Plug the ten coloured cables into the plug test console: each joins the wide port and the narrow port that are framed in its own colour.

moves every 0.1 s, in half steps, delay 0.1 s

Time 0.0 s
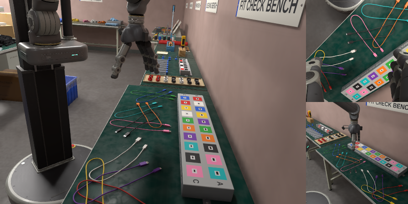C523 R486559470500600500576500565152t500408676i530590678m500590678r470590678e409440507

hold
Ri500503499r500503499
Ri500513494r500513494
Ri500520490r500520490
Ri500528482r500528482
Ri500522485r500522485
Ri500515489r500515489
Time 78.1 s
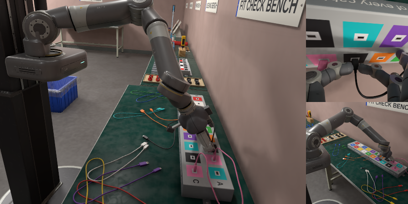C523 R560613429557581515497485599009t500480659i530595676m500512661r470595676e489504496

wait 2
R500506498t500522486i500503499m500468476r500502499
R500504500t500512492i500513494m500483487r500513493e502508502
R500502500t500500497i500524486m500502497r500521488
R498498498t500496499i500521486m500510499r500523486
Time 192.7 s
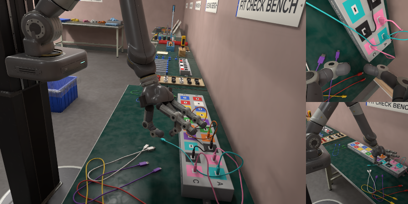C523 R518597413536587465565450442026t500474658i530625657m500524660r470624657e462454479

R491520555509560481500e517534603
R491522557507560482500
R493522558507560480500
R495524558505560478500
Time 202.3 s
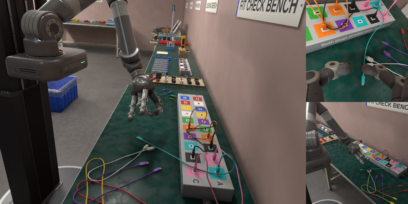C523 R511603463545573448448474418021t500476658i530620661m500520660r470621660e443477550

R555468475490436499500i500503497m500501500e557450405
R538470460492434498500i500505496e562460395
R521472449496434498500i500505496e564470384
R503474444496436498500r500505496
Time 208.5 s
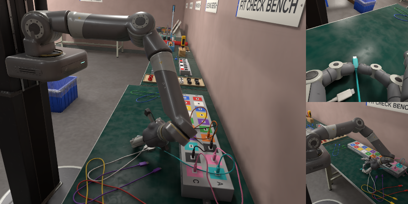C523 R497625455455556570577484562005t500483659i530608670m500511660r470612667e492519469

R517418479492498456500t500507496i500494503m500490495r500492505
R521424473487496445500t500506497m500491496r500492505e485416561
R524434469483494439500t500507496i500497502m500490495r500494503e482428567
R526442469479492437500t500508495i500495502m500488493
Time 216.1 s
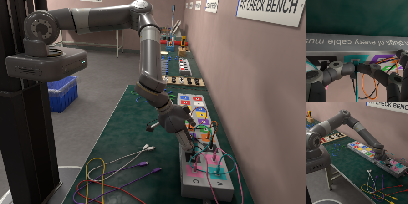C523 R542613430557581515496485599005t500483659i530595676m500511662r470595676e488510505

Rt500492500i500506497m500510499r500508496
R506496500498506502500t500496500i500514493m500508499r500517491
R512490499498512504500t500498499i500525484m500505498r500520488e493504526
R512488499498514504500t500501499i500519488r500519487
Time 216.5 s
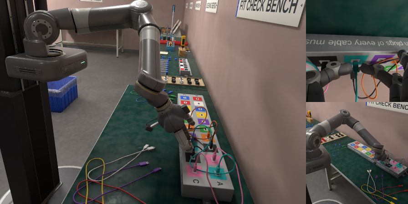C523 R542613430557581513499485599019t500477659i530604672m500520661r470606671e488510508

R510490499498514504500i500515489m500500499r500512491
R508494500500510504500i500508494r500510492
Ri500504496
Ri500502498
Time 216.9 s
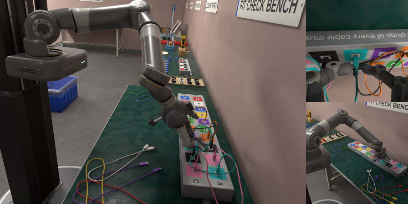C523 R544611430555583508507486599019t500478658i530622659m500520660r470621660e487510511

Rt500504500m500496500r500502498
Rt500505500m500495500
Rm500495500
Rt500504500m500495500
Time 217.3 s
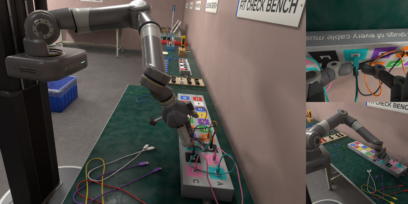C523 R544611430555583508508486599014t500480658i530621660m500517660r470624657e487510511

Rt500503500m500495500
Rt500503500m500495500
Rt500498500m500495500
Rt500502498i500502498m500495497r500498502
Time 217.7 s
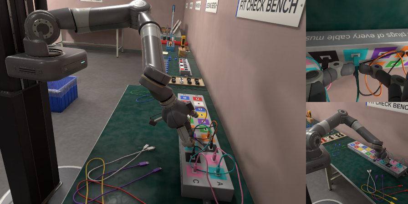C523 R544611430555583507508486599006t500483658i530621660m500513661r470625657e487510511

Rt500503498i500501499m500494497r500496504
R500506502t500505498r500495504
R498510502i500501499r500497503
R498518502i500501499m500494497
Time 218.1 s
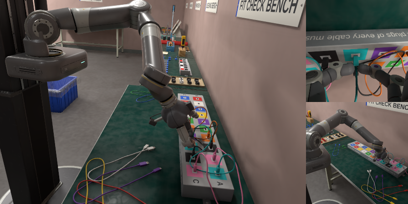C523 R544611430555583507508486599005t500483658i530620661m500512660r470622660e487510511

R500526502t500505498i500500499m500493496r500497502
R500526502i500501499m500492496r500498501
R500526502
Rt500506498i500503498m500489496r500497502
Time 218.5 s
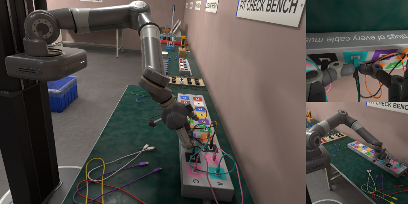C523 R544613430556583507508486599006t500484657i530616664m500514659r470618662e487511511

R498522502
R498514502i500502498m500488496r500496503
R498504502
Rt500507497i500499501m500486495r500497502
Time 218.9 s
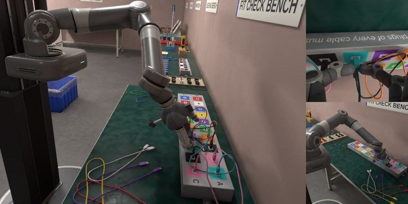C523 R544613430556583507508486599006t500484657i530618662m500513658r470615664e487510511

R500504500t500508496i500496503
Rt500509496m500486494r500498502
R500506500t500510495i500498501m500485493r500498502
Rt500507497i500499500m500488495
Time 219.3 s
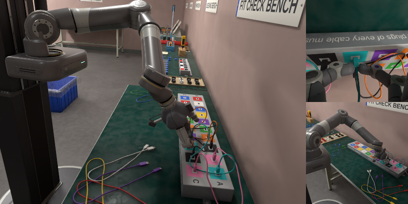C523 R544612430555583507508486599006t500483658i530615665m500513659r470613666e487510511

R500504500t500502499i500501499m500496499r500499500
R500502500t500499500i500502499m500501500r500501499
R502502500t500497500i500502499m500502500
R500498498t500496500m500504500
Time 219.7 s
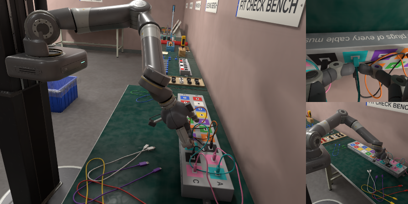C523 R544612430555583507508486599007t500483658i530616664m500513659r470612667e487510511

R485480491t500495500m500505500e498492502
R471456480t500495500i500504497m500507500r500506496
R458440458i500506495r500509493
R451434439i500506495m500504501r500509493
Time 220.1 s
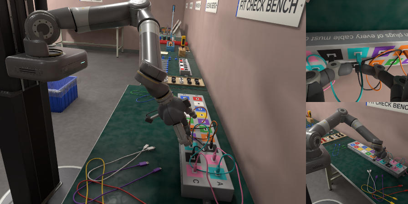C523 R539606427555583507508486599018t500478658i530619662m500519659r470616664e486507511

R448434431502508498500i500504496r500506495e502458456
R451438443504520492500i500504496r500504496e496462470
R463456488507536484500i500504496
R476476533513552475500i500503497
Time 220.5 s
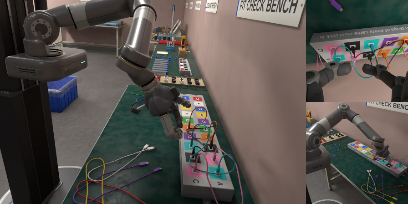C523 R529591414560580502518484597021t500476658i530621661m500521660r470623658e486497502

R486492567518556471500e458458576
R494502582524554471500e454462579
R501510588528550470500i500503497r500501500e454470573
R505516594528544470500e455476566
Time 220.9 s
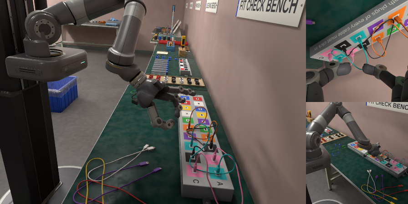C523 R527590429574566487549461578022t500476658i530620661m500521660r470624657e477487517

R505518600530540470500i500503497e455484564
R506518604533538472500i500503497e453490565
R506518606533536474500i500506495e449494563
R504518606535534474500e447500565
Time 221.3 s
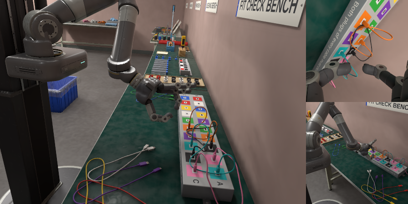C523 R528594451581554477558433547022t500476658i530618663m500521660r470625657e467483531

R500518606535532474500
R498516608537530474500
R498516608537530476500
R498516606539530478500
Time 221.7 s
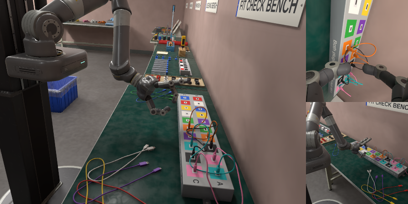C523 R528597475584545470550414511022t500476658i530624658m500521660r470625657e455483545

R498514608539528478500
R500514608539528478500
R502516606541528480500
R502518606541528482500
